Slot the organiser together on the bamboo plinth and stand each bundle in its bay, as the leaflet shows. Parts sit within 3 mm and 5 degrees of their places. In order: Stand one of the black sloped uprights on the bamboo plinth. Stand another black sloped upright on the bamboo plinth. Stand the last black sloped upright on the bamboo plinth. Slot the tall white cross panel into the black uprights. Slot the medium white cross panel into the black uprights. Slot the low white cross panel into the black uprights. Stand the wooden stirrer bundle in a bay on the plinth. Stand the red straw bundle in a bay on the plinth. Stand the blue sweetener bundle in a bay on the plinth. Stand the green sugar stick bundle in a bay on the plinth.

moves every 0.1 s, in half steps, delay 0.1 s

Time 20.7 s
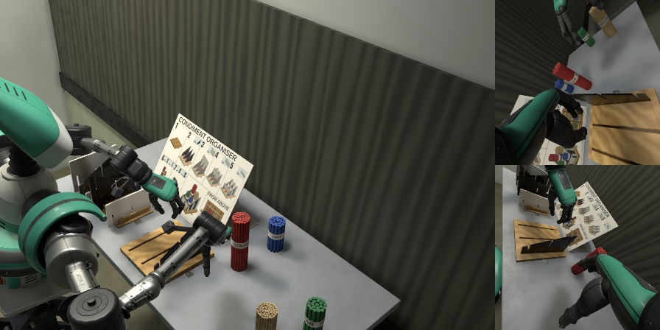C535 R484748497500600500507500600096t515488623i521606624m504606625r487607622l472604602e437700404 L447756554508597521401505516026t515473624i524433625m506433626r490460566l479461560e366732612

L455500546502440501500e494496506
L455500546502442501500
L457498547501442503500
L457498547501442503500e500488504
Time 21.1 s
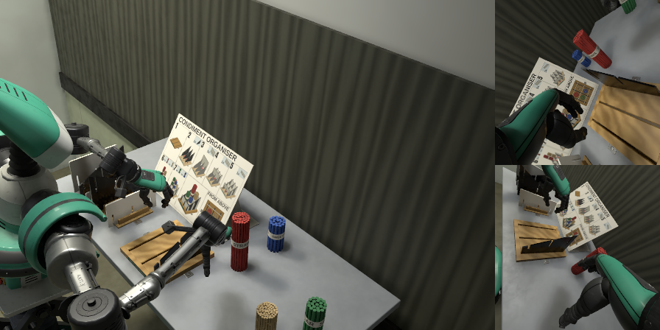C535 R484748497500600500507500600096t515488623i521606624m504606625r487607622l472604602e437700404 L437756565498598522404504472026t515473624i524433625m506433626r490460566l479461560e364732614

L457500547502442504500e499462513
L454500547502442504500e497444517
L454498547501440503500e496424519
L453500549501440503500e491404520
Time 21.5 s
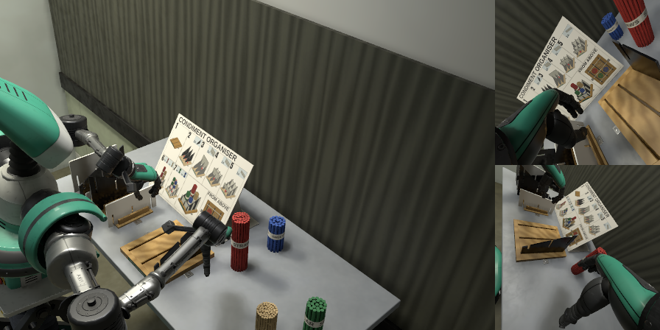C535 R484748497500600500507500600096t515488623i521606624m504606625r487607622l472604602e437700404 L427756574488598519424503435026t515473624i524433625m506433626r490460566l479461560e363721617

L454500552501440503500e488400514
L455498550499440502500e481412510
L453498549498440503500e478426506
L453498549498440503500e478438501
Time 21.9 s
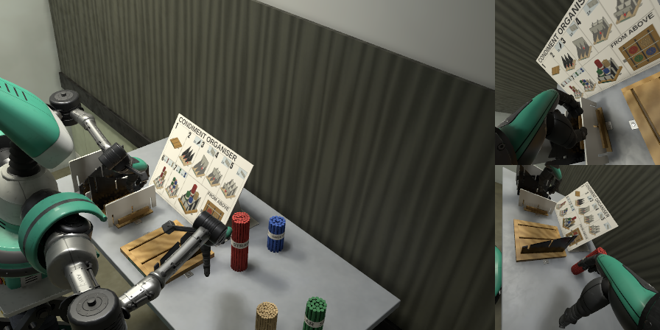C535 R484748497500600500507500600096t515488623i521606624m504606625r487607622l472604602e437700404 L417755584481597511459502409026t515473624i524433625m506433626r490460566l479461560e359702620

L453498549499442502500e474446501
L454498547499442502500e472450500
Re500500500 L452500546498440503500e470452499
L451498548498440503500e468448495
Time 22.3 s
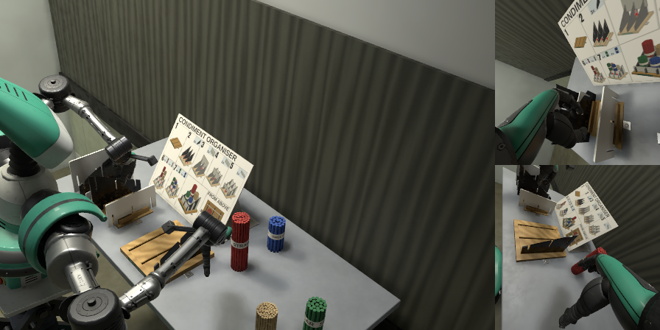C535 R484748497500600500507500600096t515488623i521606624m504606625r487607622l472604602e437700404 L407755594477597501501501400026t515473624i524433625m506433626r490460566l479461560e352691620

L453498549499442502500e464450495
L454498547499442502500e465454493
L452500546497442501500e467458490
L453502545497444501500e465468493
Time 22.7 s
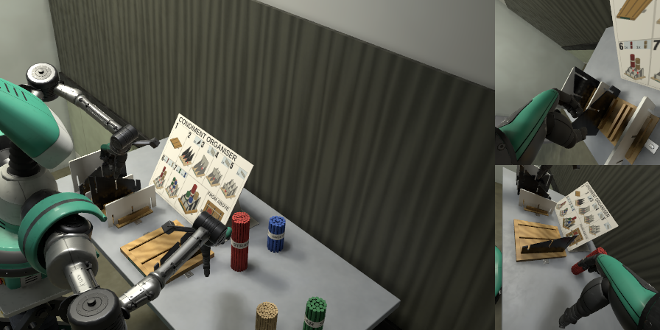C535 R484748497500600500507500600096t515488623i521606624m504606625r487607622l472604602e437700404 L397755605479597490543500410026t515473624i524433625m506433626r490460566l479461560e344681619

L458508540499448502500e468494503
L473516526500466500500e483510506
L489522512500486500500
L496518502
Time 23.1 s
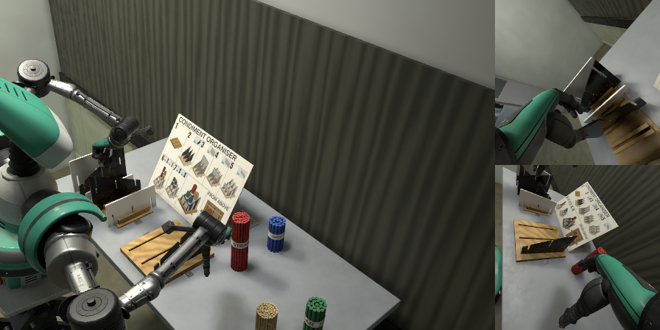C535 R484748497500600500507500600096t515488623i521606624m504606625r487607622l472604602e437700404 L391759611482597484565499424026t515473624i524433625m506433626r490460566l479461560e340682620

L500510500
L500504500502500501500
hold
L500498500500500500500
